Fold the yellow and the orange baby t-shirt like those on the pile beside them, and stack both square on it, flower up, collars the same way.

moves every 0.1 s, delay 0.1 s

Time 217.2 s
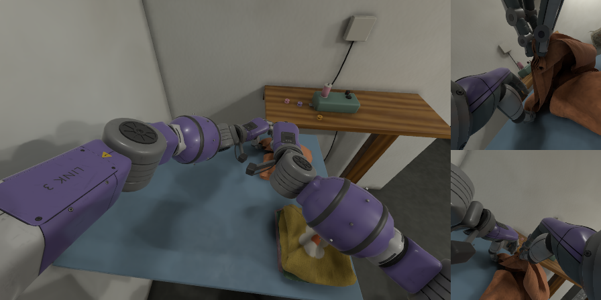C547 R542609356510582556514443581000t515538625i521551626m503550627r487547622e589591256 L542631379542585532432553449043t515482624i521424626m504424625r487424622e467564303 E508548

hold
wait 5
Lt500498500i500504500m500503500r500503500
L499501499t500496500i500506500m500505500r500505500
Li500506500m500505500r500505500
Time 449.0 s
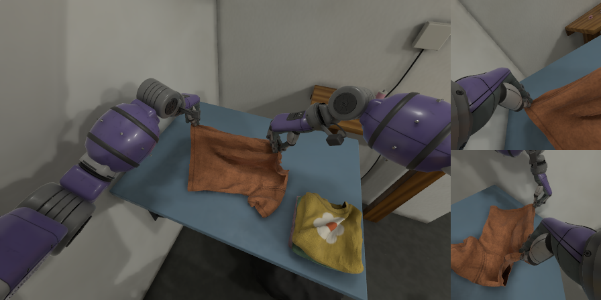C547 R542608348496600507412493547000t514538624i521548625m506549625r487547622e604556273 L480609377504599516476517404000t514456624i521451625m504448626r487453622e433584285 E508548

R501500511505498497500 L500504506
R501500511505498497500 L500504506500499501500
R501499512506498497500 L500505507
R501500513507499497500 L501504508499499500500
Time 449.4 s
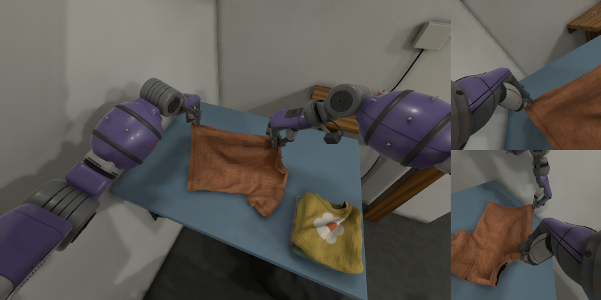C547 R542608353499599515410493544000t514538624i521548625m506549625r487547622e602556274 L480611380503599516478516404000t514456624i521451625m504448626r487453622e435584287 E508548

R501500513507498497500 L501505508
R501500513507498496500 L500505508
R502500513507498496500 L500506508499499501500
R501500514507498497500 L501506508
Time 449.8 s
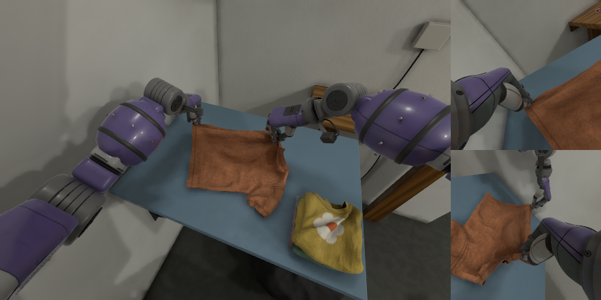C547 R543608359504597525409493541000t514538624i521548625m506549625r487547622e601556276 L480613383503599514479514403000t514456624i521451625m504448626r487453622e437582289 E508548

R501502515507498497500 L501506508
R501503516508498497500 L500507508499500500500
R501502515508498497500 L500507509
R501503512508498497500 L501507509499500500500
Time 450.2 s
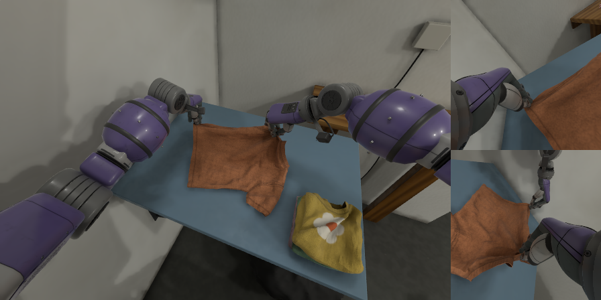C547 R543609366507593535407493537000t514538624i521548625m506549625r487547622e598557278 L480616387503599513479513403000t514456624i521451625m504448626r487453622e440581291 E508548

R500503510507498497500 L501507508
R500504506506498497500 L500507507499500501500
R500505503504499498500e500500500 L500507506
R500508500e500501499 L500506506499500500500
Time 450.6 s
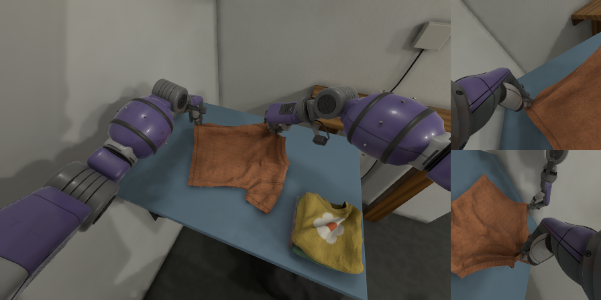C547 R544610369509590543406493534000t514538624i522548625m506549625r487547622e597558278 L480618390502599511479511403000t514456624i521451625m504448626r487453622e443579293 E508548

R501510500e499503499 L500507505
R501513500e497505499 L500507504499500500500
R501514500 L500507503498500501500
R500513499 L500505503
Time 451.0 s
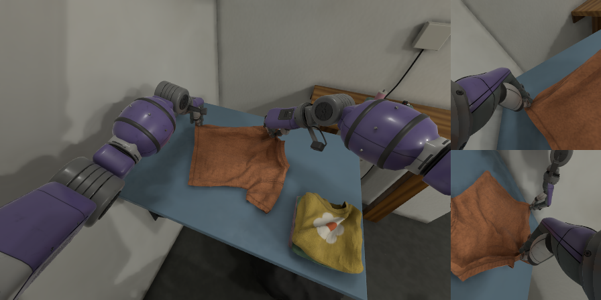C547 R544615369509590543406493534000t514538624i522548625m506549625r487547622e596560278 L480622392502600509479509403000t514456624i521451625m504448626r487453622e445578295 E508548

R500513499 L500506502498500500500
R501512500i496474485 L500506502
R501510500 L500504502499500500500
hold
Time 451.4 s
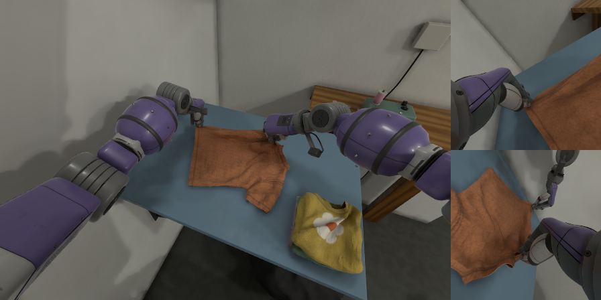C547 R544620369509590543406493534000t514538624i522548625m506549625r487547622e595563277 L480624392502600507479507403000t514456624i521451625m504448626r487453622e447577296 E508548

R500502500
hold
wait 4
R500502500500499500500 L500501501
R501505501499499501500 L500502502500499500500
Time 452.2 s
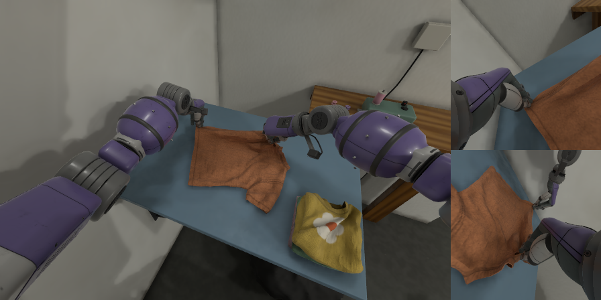C547 R544621369509590543406493534000t514538624i522548625m506549625r487547622e594563278 L480624393502600507479507402000t514456624i521451625m504448626r487453622e447577296 E508548

R501507502498499501500 L500503502501499500500
R501508503497498501500 L500504503501499500500
R500509504497498500500 L500505503501499500500
R501509505497498501500 L500504504501499500500
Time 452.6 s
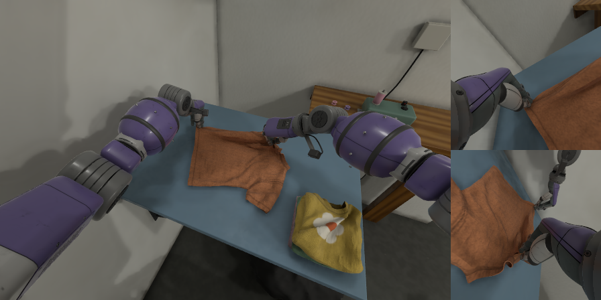C547 R544624370507591540406493532000t514538624i522548625m506549625r487547622e591565279 L480626394502600508480508402000t514456624i521451625m504448626r487453622e449576296 E508548

R501509506497498501500 L500505503501499500500
R502508507496498501500 L500506503501499500500
R502507508496499501500 L500506503502499500500
R502507508495499501500 L500506504502499500500
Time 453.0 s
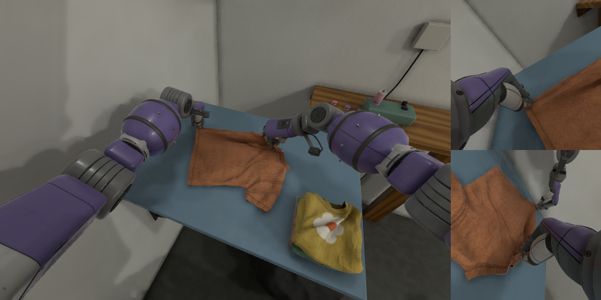C547 R545628373504594535405493530000t514538624i522548625m506549625r487547622e584566282 L480628395502600510482510402000t514456624i521451625m504448626r487453622e450576297 E508548

R503507509495498501500 L500506503502498500500
R502505509496498501500 L500505503502498499500
R502504508496499501500 L499505502
R501503505497500501500 L500505501501499500500
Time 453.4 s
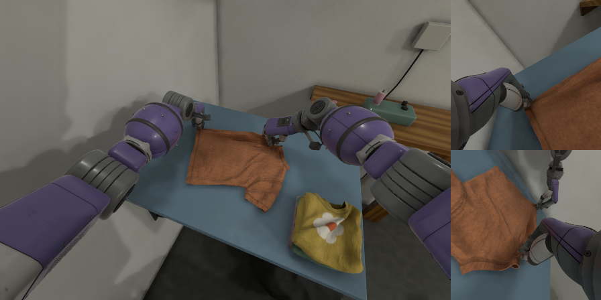C547 R546630376502596529404493528000t514538624i522548625m506549625r487547622e571563289 L480630396502599512484512402000t514456624i522451625m504448626r487453622e451576297 E508548

R500502501498500501500 L500504501501498500500
R500502500 L500504501501498500500
hold
hold
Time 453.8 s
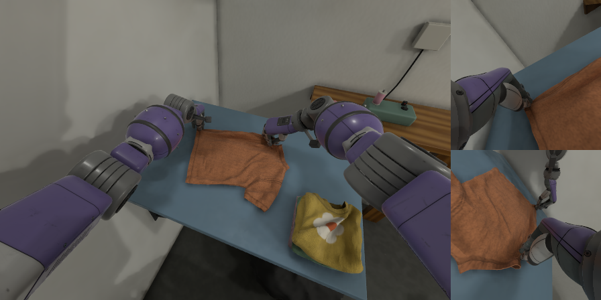C547 R545631376501596528404493528000t514538624i522548625m506549625r487547622e564561291 L480632397502599513486514402000t514456624i522451625m504448626r487453622e452577296 E508548

R501500500
hold
Rt507541477i496475486
R502500500t505528486i498486493m499497496r499508501e511504497
R503500499501500499500t502500498i499510500m498513500r499518502e521508493
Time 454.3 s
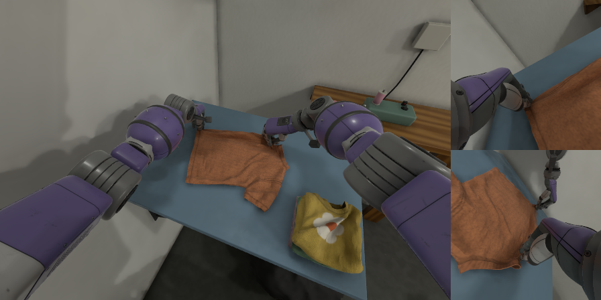C547 R546631376501596527404493528000t514538624i522548625m506549625r487547622e566561291 L480632397502599513486514402000t514456624i522451625m504448626r487453622e452577296 E508548

R504501497t502479501i500528502m499526501r500528501e522508491
R504499497502501500500t503474501i501526500m500522500r501519500e518506492 L501499500
R504500498502501500500i501522499m500518500r502509498e514505493
R504500498t500491500i500508499m500507500r501507499e512503494
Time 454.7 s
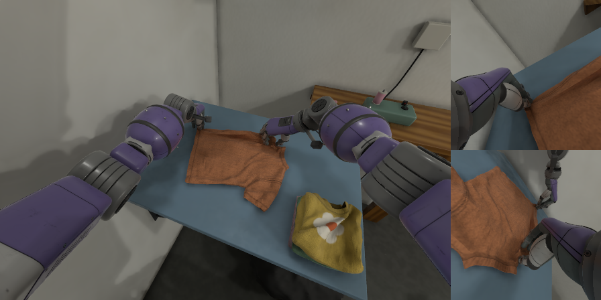C547 R547631376502596529405493529039t515519625i521573626m504573625r487573623e574564288 L480631397502599513486514402000t514456624i522451625m504448626r487453622e452577296 E508548

R503501498501500500500t500499500m500503500
R503499498502500500500
R504499498502501499500i500499500
R504500498
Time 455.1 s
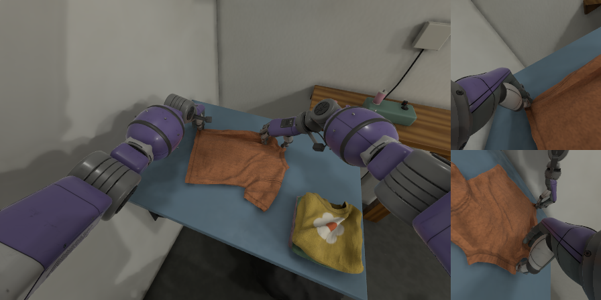C547 R549630375503595531405493529048t515515624i521578626m504578625r488578622e578565285 L480631397502599513486514402000t514456624i522451625m504448626r487453622e452577296 E508548

R504500498501501500500
R503501498502500500500
R504500498502500499500
R504499498501501499500
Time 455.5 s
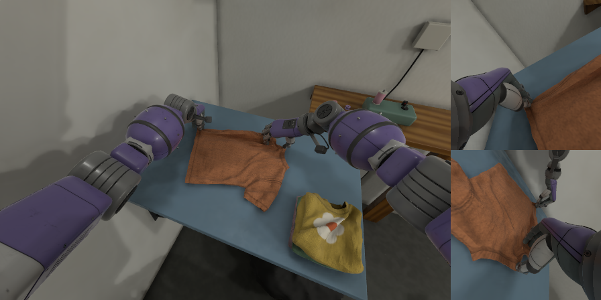C547 R550630374504594534405493530047t515516624i521578625m504578625r488578622e582566283 L480631397502599513486514402000t514456624i522451625m504448626r487453622e452577296 E508548

R503495497501502500500
R501490496500503500500
R500486496500504500500
R500484496500506500500
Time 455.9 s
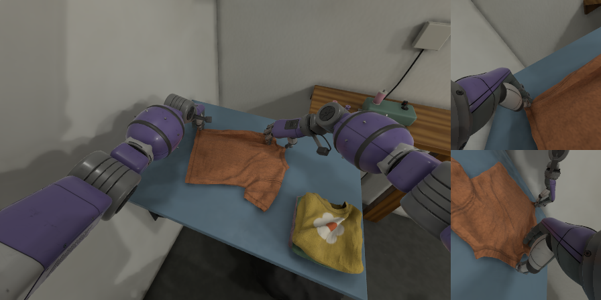C547 R551628373505594534406493533047t515516624i521578625m504578625r488578622e587565281 L480631397502599513486514402000t514456624i522451625m504448626r487453622e452577296 E508548

R499484495498507501500
R497483496497509501500
R496483497496510501500
R496484497495510502500
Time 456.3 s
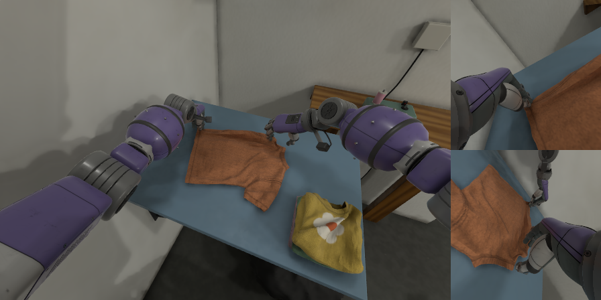C547 R551621371508595531410494544047t515516624i521578625m504578625r488578622e593561280 L480631397502599513486514402000t514456624i522451625m504448626r487453622e452577296 E508548

R495485497495510502500
R495487497495510501500
R494490498496509501500e502489503
R494491499497508501500
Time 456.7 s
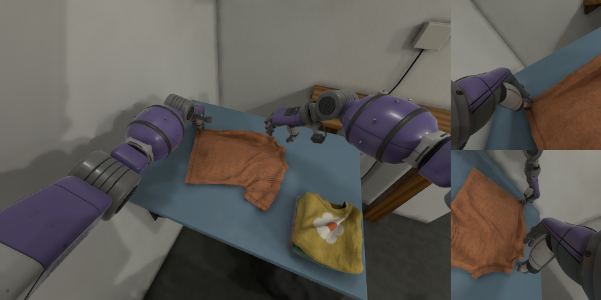C547 R549615369510597523417496556047t515516624i521578625m504578625r488578622e595556280 L480631397502599513486514402000t514456624i522451625m504448626r487453622e452577296 E508548

R495493499497507501500
R496496499497505501500
R497498500498503501500
hold
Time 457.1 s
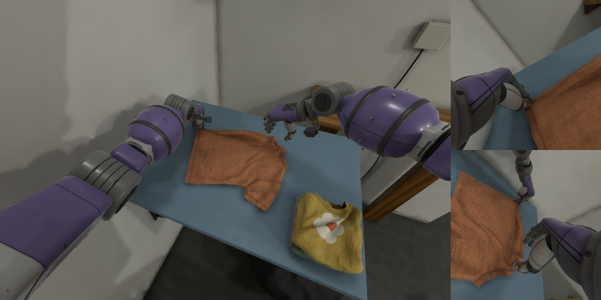C547 R547613369511598518423497563047t515516624i521578625m504578625r488578622e595555281 L480631397502599513486514402000t514456624i522451625m504448626r487453622e452577296 E508548

hold
hold
R499500498500501500500t500498500i500503500m500503500r500502500 Lt506465479i497520490m501512493r500497500
R499499497500503501500 L500499501t503489493i499500499m500496498r499488501
R499499496500504501500t500498500i500502500m500502500 Lt501519501i501477502m500476501r499472501
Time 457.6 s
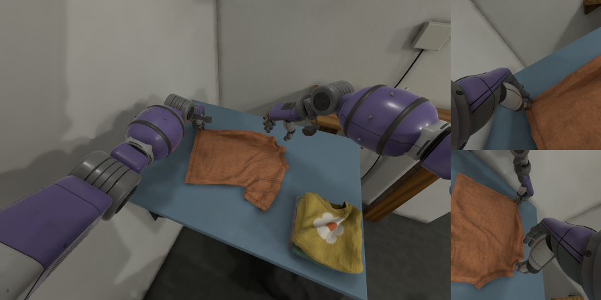C547 R546613368511598517424497565049t515515624i521579625m504579625r488579622e595554281 L480631397502599513486514402000t514455624i522451625m503448626r487452622e452577296 E508548

R499499495499505501500 Lt501528501i500472500m501472500r500472501
R498499494499505501500 L500499501t501534502i500478500m501477499r501482499
R498499494499505501500 Lt500520500i499486498r501490498
R498499494499506501500 L501499501t500508499i499494499m500497499
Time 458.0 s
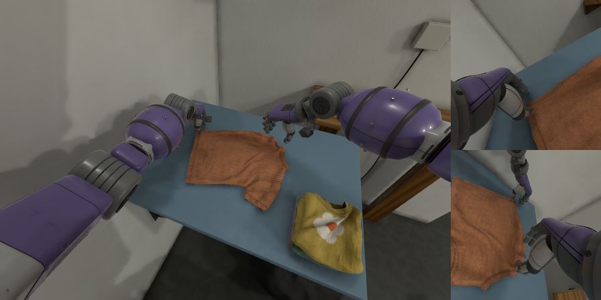C547 R546612366510598516429496570052t515514624i521580625m504580625r488580622e597554280 L480631397502599513486514402046t515483625i522424626m504421625r487423622e452576297 E508548

R498499493499506501500r500501500 Lt500501500
R498499493499507501500 L501499501
R498499492499507502500
R497499491498507502500 L500499501
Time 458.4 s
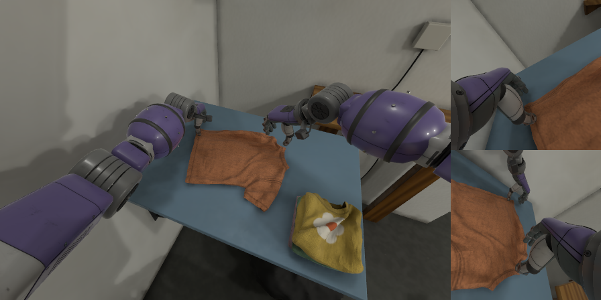C547 R545612363510599513436496577052t515514624i521580625m504580625r488581622e599554278 L481631397502599513486514402052t515487624i521420625m504419625r487419621e453576297 E508548

R497499491498507502500 L500498500
R497500491498508501500e504498497 L500494500
R497500490499508501500 L499491499500501500500
R497499489499509502500 L499488498
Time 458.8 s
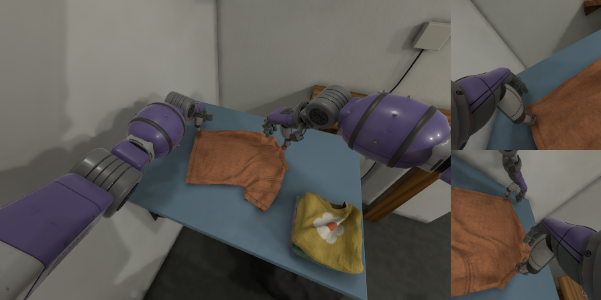C547 R544612359509599510445497583052t515513624i521580625m504580625r488581622e600554277 L481629398502599514486514402052t515487624i521420625m504419625r487419621e452576297 E508548

R496500489498509502500 L499487496500501500500
R496500489498509502500 L499487495500501500500
R496501488499509502500 L499489494
R496500487500509502500 L500490493499501500500
